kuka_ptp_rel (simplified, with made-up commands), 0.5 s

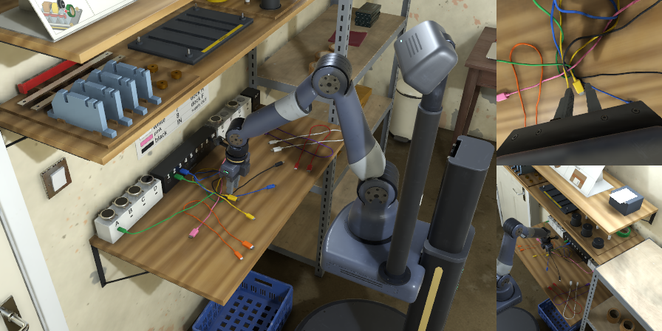R joints -14 31 94 -2 47 15, 498 99 972, 14 0 -99, 1 -100 0, 24. Torso joints 528. Base. Camera -216 1256 2085, 39 -69 -60, -88 -48 -1

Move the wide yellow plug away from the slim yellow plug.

PTP_REL {A1 -0.18, A2 2.82, A3 2.00, A4 0.92, A5 -4.67, A6 -4.62}
